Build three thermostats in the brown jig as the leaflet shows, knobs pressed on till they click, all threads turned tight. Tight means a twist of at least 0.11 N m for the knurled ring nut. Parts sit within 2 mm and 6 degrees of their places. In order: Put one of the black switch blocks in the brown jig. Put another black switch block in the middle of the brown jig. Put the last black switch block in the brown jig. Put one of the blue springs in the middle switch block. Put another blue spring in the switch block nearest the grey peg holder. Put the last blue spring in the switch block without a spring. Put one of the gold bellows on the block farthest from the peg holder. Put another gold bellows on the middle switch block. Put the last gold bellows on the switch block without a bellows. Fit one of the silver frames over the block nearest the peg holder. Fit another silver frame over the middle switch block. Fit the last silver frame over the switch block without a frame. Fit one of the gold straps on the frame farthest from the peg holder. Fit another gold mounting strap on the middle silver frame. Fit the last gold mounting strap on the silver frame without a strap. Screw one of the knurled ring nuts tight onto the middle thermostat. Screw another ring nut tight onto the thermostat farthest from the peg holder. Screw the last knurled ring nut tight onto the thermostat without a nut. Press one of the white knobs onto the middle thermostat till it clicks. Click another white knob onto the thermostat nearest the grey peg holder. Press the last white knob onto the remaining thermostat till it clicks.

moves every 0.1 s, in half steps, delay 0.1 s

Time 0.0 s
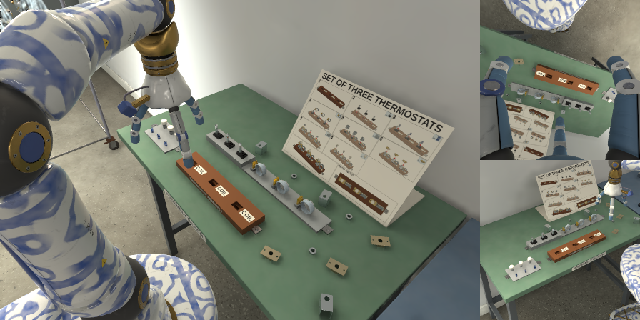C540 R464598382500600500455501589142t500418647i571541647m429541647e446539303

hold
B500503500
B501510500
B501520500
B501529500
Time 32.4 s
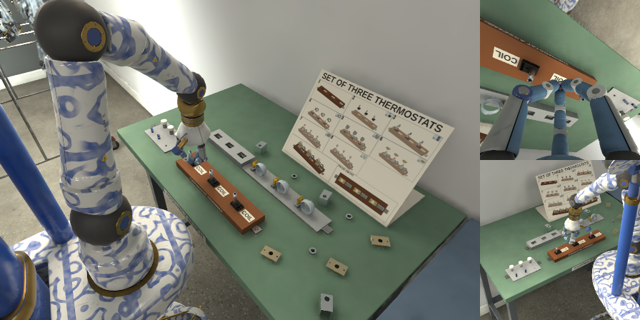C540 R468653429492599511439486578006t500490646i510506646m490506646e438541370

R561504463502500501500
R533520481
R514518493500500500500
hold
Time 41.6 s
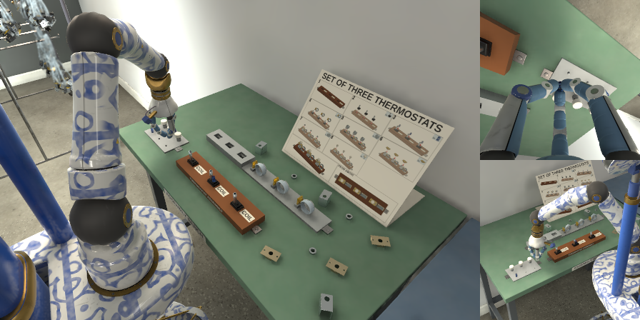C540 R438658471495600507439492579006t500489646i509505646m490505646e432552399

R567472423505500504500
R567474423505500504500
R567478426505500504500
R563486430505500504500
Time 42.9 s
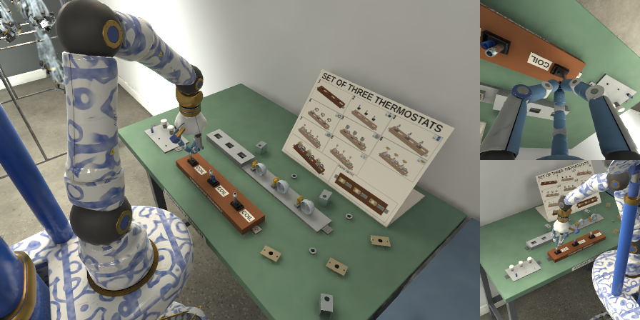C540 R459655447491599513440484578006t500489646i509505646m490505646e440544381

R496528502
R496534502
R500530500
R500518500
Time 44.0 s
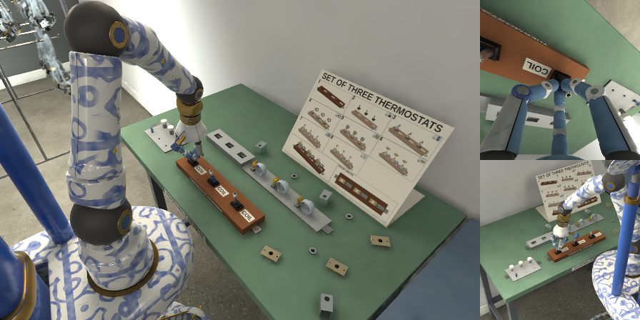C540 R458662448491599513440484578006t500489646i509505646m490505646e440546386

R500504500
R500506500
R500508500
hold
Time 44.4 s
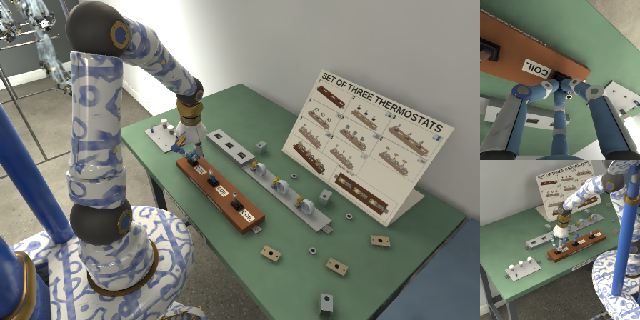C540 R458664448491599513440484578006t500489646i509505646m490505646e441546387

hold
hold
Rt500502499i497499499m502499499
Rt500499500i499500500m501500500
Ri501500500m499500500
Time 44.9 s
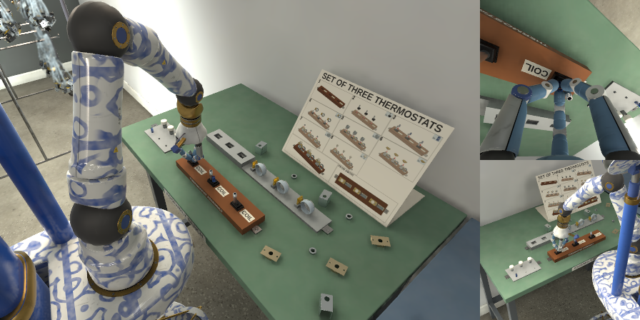C540 R458664448491599513440484578007t500489646i509505647m489505646e441546387

Rt500498500i502501500m498501500
Rt500498500
Rt500497500i503502500m497502500
Ri503502500m498502500
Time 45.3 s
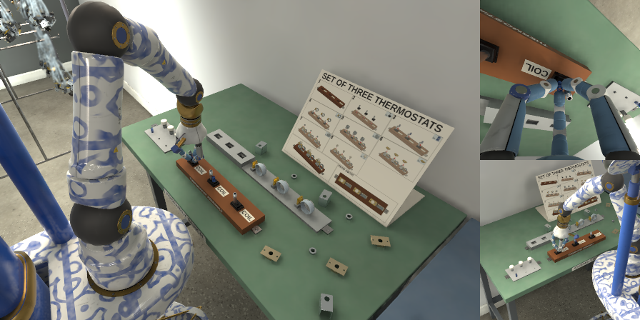C540 R458664448491599513440484578011t500486646i511506647m488506646e441546387

Rt500498500
hold
Ri501501500
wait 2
R500478500
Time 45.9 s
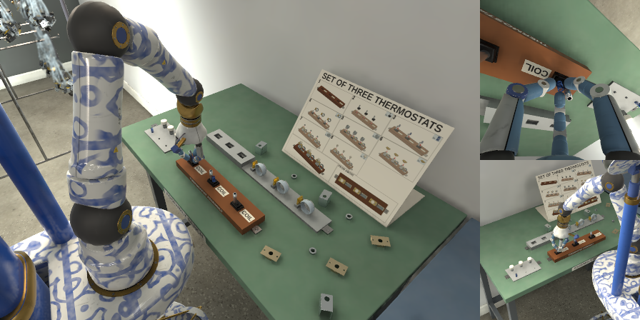C540 R458664448491599513440484578017t500484646i514508647m486508646e441546387

R497458503t500498500i502501500m498502500
R483448520498500499500
R465454541496500499500
R446476565494500498500
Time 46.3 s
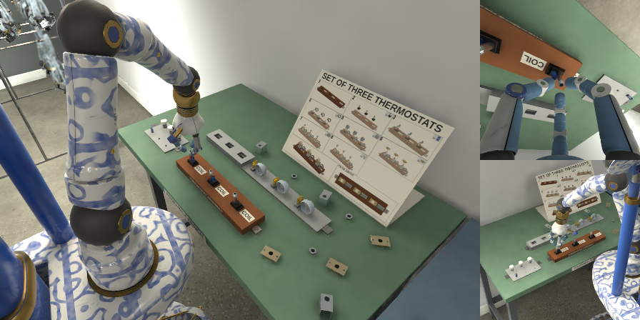C540 R454654452491599512440486578021t500482646i516509647m484509646e438545384

R433500577494500498500
R427514585495500496500
R429516584495500496500
R428518583495500496500
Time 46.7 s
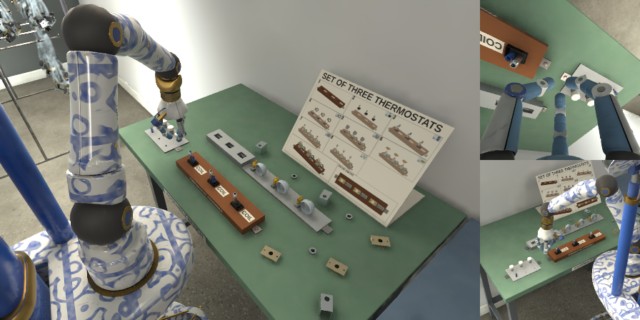C540 R440656469495600507439491579021t500482646i516509647m484510646e433551397

R429520582495500496500e464546569
R428518583497500497500e459554568
R431518583497500497500
R432520581497500497500
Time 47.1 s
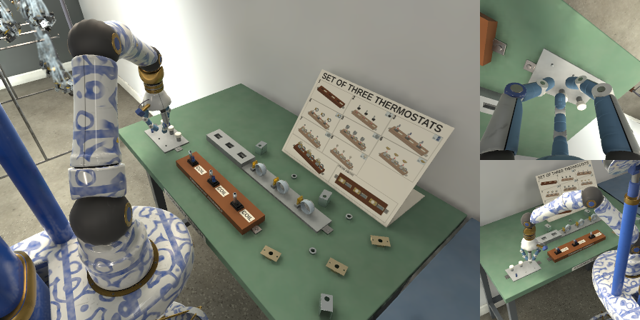C540 R424660487498600502439497579021t500482646i516509647m484510646e425563413

R436520577497500497500
R451520556497500497500
R470520535
R487512515
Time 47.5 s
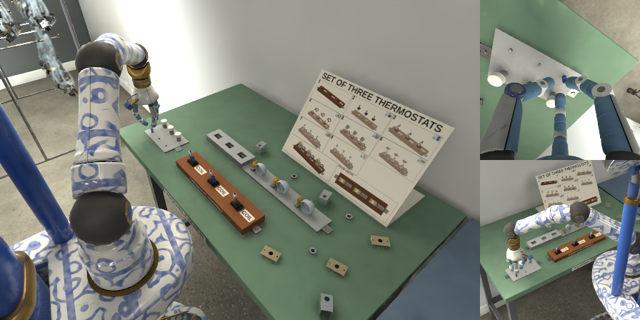C540 R413664500500600499439500580021t500482646i516509647m484510646e420577423

R498504506
hold
hold
R501510498
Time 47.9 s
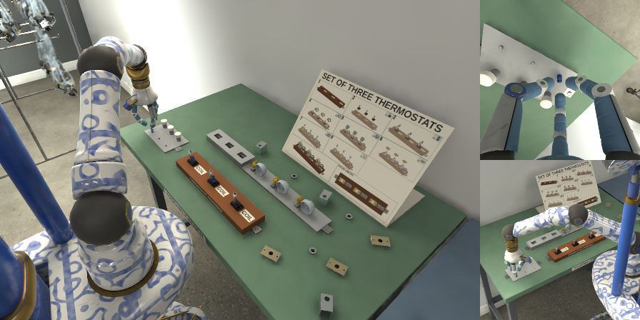C540 R413665501500600500439500579021t500482646i516509647m484510646e420578424

R501518498t500502500i498499500m502499500
R500520500t500502499i496498498m503498499
R500518500t500504498i494497497m505497498
R500516500t500501500i499500500m500499500
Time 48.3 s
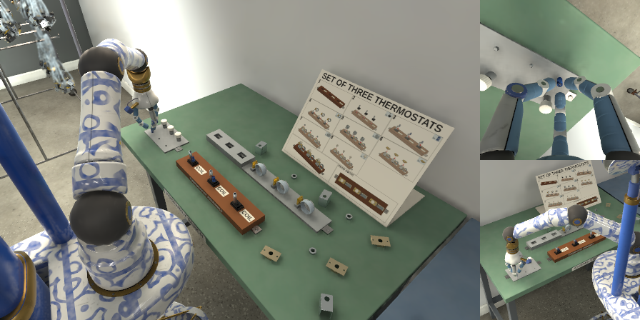C540 R413669500500600500439500579015t500484645i513507645m487508645e420579425

R500514500t500502500i497498499m503498499
Rt500502500i497498499
R501502498t500499501i502501501m499501501
Rt500500501i501501502m499501502
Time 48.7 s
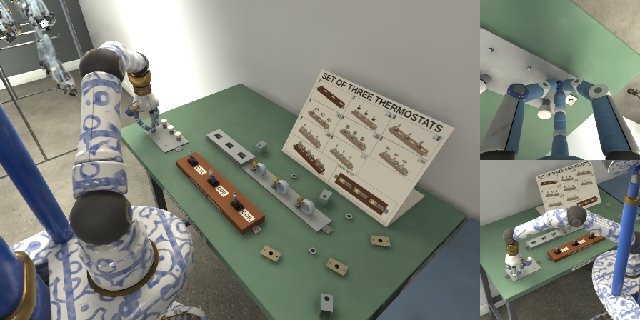C540 R413671500500600500439500579011t500486646i511506645m488507645e420580425

Rt500503501i499499502m501499502
Ri497498501m503498501
Ri498499500
Rt500504498i495497497m506497497
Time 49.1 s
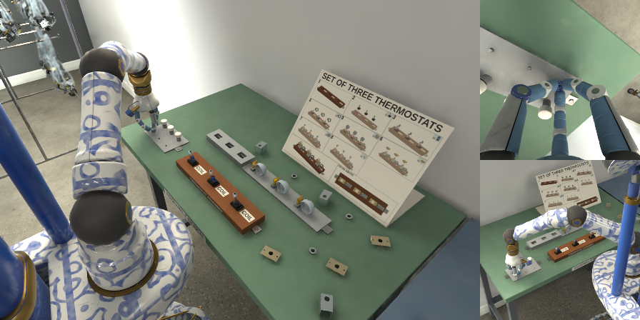C540 R413671500500600500439500579008t500488647i510506647m489506647e420580425

Ri494497496m506497496
Rt500505498i494497497m506497497
hold
hold
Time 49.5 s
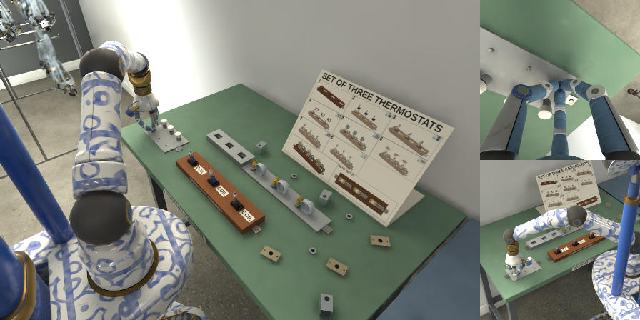C540 R413671500500600500439500579006t500490646i509505646m490506647e420580425

R502482494
R509466484m506496497
R527464457
R542472430502500501500
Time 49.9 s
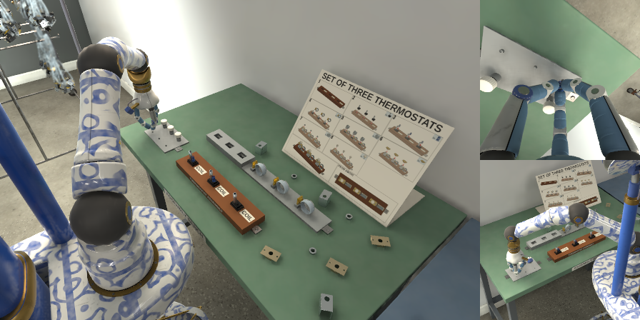C540 R416666496499600500439499579006t500490646i509505646m490506647e421573421

R552478416
R555484410502500501500
R557486407502500501500e519436432
R554486407502500501500
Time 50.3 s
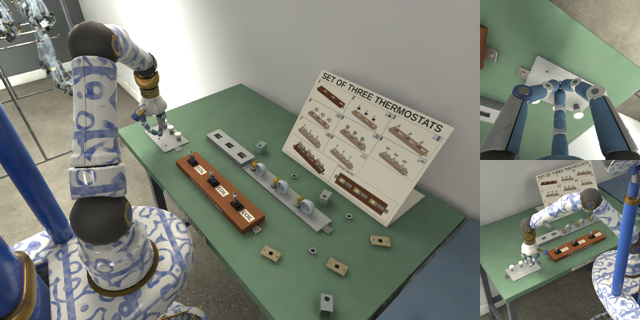C540 R427662477498600503439496579006t500490646i509505646m490506647e427557406

R557488407502500501500
R559488408502500501500
R560488409
R562488411502500501500
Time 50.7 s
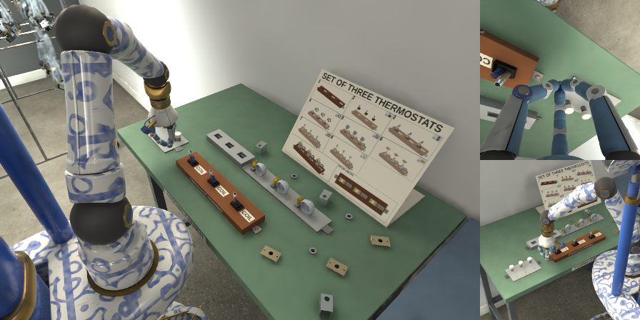C540 R440660457497600505439494579006t500490646i509505646m490506647e432548391

R565488413
R566486415500500503500
R568486416
R571486416502500501500
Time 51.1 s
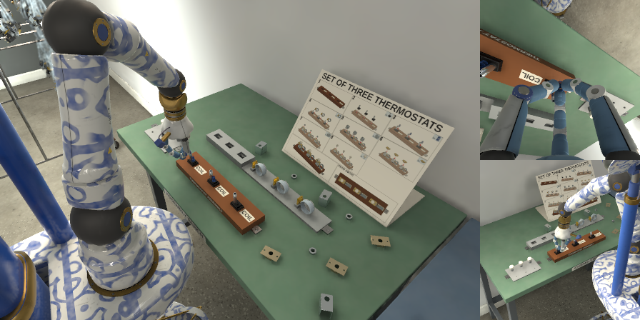C540 R454657439494600507439491579006t500490646i509505646m490506647e436542377

R572488420
R577488421502500501500
R578486425502500501500
R581486425502500501500
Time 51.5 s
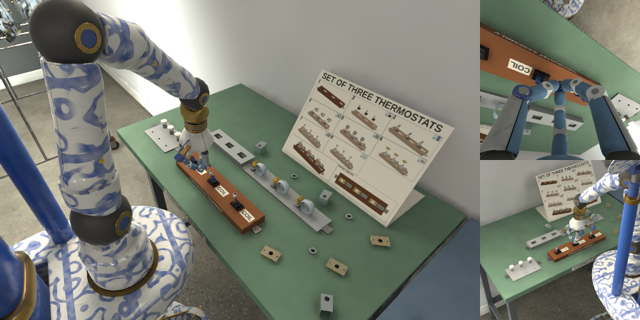C540 R470654422493599510439488579006t500490646i509505646m490506647e438540366

R581486428502500501500
R583488429502500501500
R583490429502500501500
R575498435
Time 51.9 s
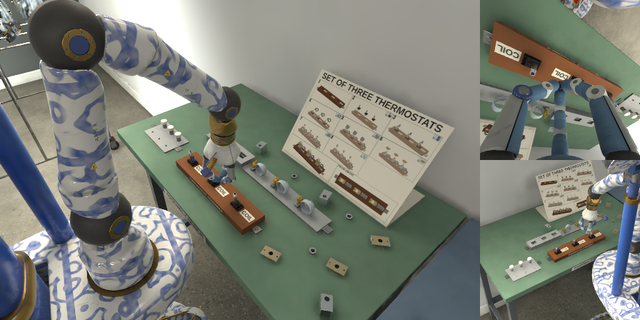C540 R487652407491599512440484578006t500490646i509505646m490506647e441540364

R552512455500500500500
R528524477
R512520492
hold
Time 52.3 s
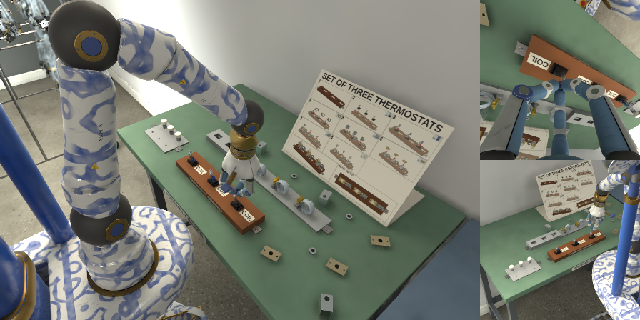C540 R495655400490599513440484578006t500490646i509505646m490505647e445541366

hold
hold
R499514502e503504515
R497528503
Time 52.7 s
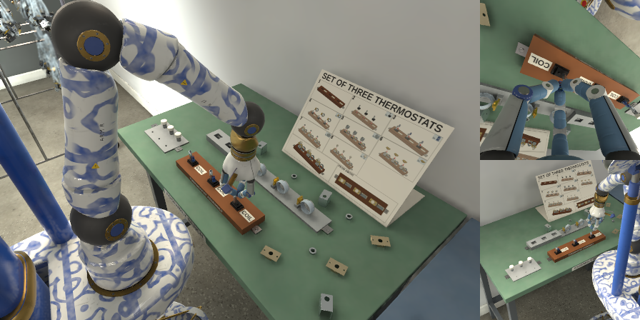C540 R495657400490599513440484578006t500490646i509505646m490506647e446541368

R497532503
R497530500
R500518500
hold
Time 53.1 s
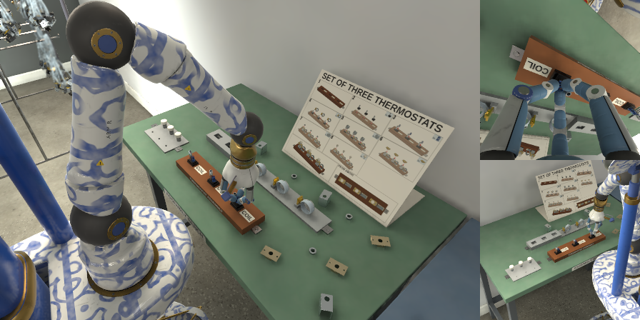C540 R494663401490599512440484578006t500490646i509505646m490505647e448543372

hold
Rm506498497
hold
hold
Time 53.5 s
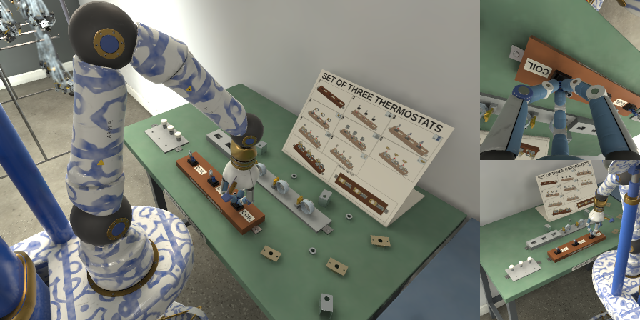C540 R495663401490599513440484578006t500490646i510505646m490506647e448543372

R499500502
R499502502
R500504500
R500504500
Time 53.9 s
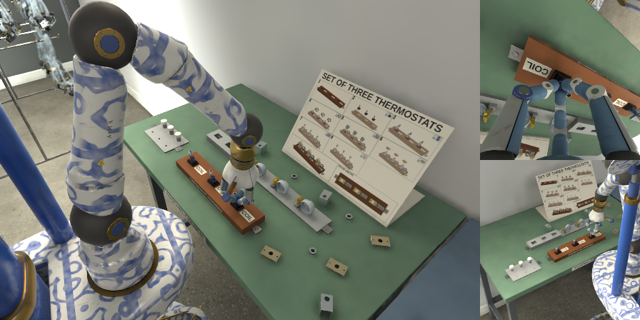C540 R494663401490599513440484578006t500490646i510505646m490506647e449543372

R498506499
R498508499
R500506500
hold
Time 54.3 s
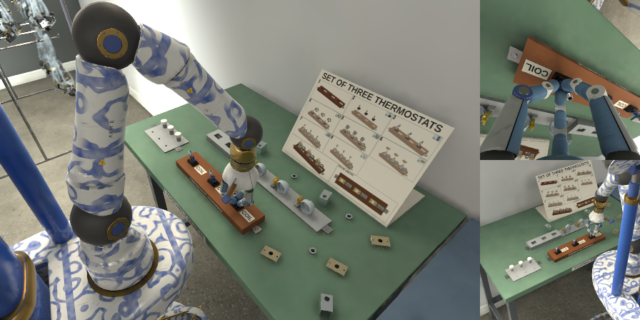C540 R494664401490599513440484578006t500490646i510505646m490506647e449543373

hold
Rt500503498i496498498m504497498
Rt500501499i499499499m501499499
Rt500499500i501500500m499500500
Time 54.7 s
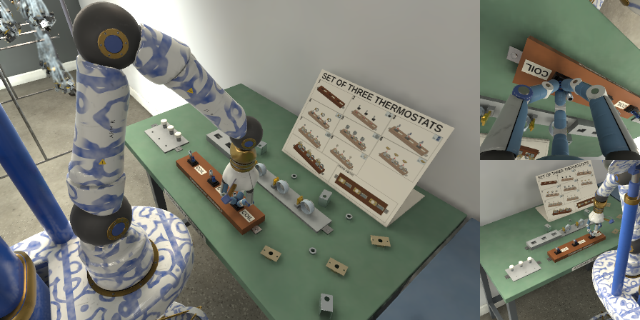C540 R494664401490599513440484578006t500489646i510505646m490506647e449543373

Rt500499500i501501500m499501500
Rt500498500i502501500m499501500
Rt500497500i502501500m498501500
Rt500496500i503502500m497502500
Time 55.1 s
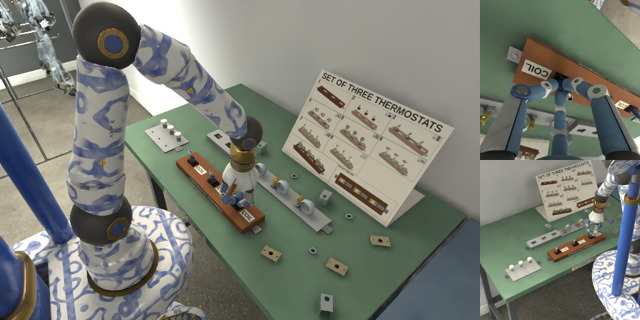C540 R494664401490599513440484578011t500487646i512506647m488507647e449543373

hold
Rm498501500
Rt500499500
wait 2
R500480500
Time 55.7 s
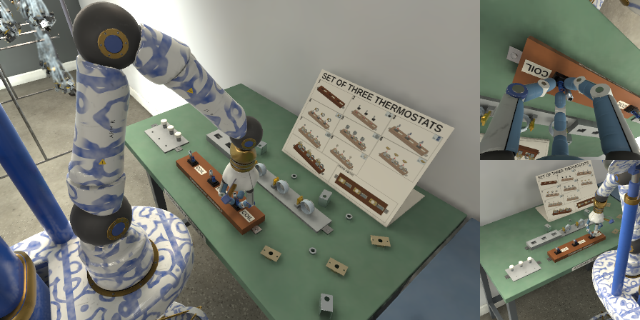C540 R494664401490599513440484578017t500484646i514508647m486509647e449543373

R503462500500504500500t500497500i503502500m497501500
R515458497497520500500t500492500i507504500m493504500
R534466498492538501500
R548478497490556499500
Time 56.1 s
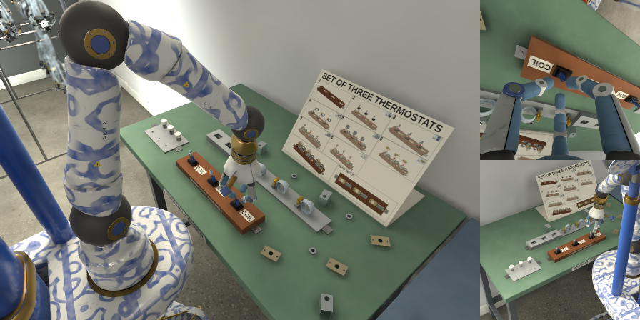C540 R498657401492599511452486587029t500477646i519511647m481511647e447542370

R555490495490566499500m498501500
R559496493490570499500
R559500493491570498500
R558500495493572496500
